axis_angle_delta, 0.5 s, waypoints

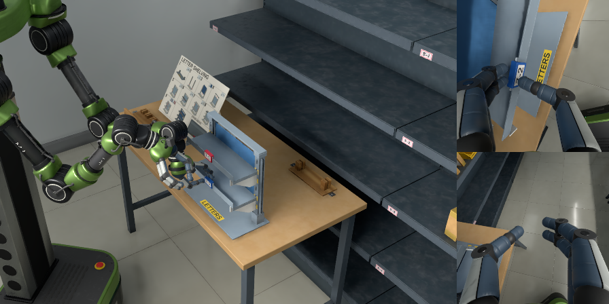R 703 -247 379, 66 -38 -65, -50 -86 0, 29, tips 0 -23 145, 12 23 146, -12 22 147. L 686 19 156, 56 20 -80, -48 -71 -52, 17, tips 0 -13 132, 12 -47 148, -12 -48 149. Base. Camera 1105 -1548 1421, -16 81 -57, 98 20 0

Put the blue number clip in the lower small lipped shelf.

right position: 0.0 0.0 0.0; gripper: 2.9; thumb: 0.0 0.0 0.0; index: 0.0 0.0 0.0; middle: 0.0 0.0 0.0
left position: -10.4 -6.4 0.9; gripper: 1.8; thumb: 0.0 0.0 0.0; index: 0.0 0.0 -0.1; middle: 0.0 0.0 -0.2
base: 0.0 0.0 0.0
